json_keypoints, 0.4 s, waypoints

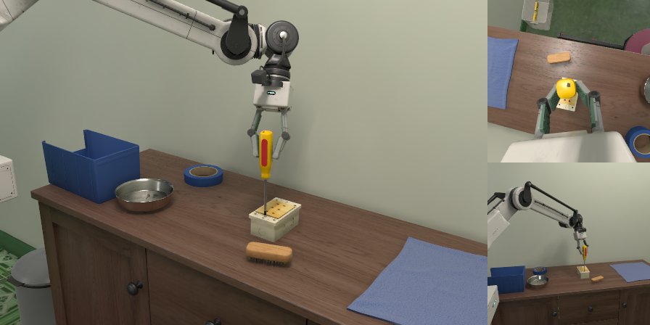R 693 465 199, 15 -39 -91, -93 -36 0, 29. Base. Camera 1280 -412 576, -56 75 -35, 80 60 1
{"arm": {"points": [675.2, 512.2, 307.9, 716.1, 473.9, 199.1, 670.7, 456.3, 199.1]}, "base": [0.0, 0.0, 0.000]}

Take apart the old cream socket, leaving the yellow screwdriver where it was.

{"arm": {"points": [656.2, 496.0, 299.6, 699.6, 471.2, 190.1, 686.5, 456.0, 190.2]}, "base": [-0.3, 0.0, 0.000]}
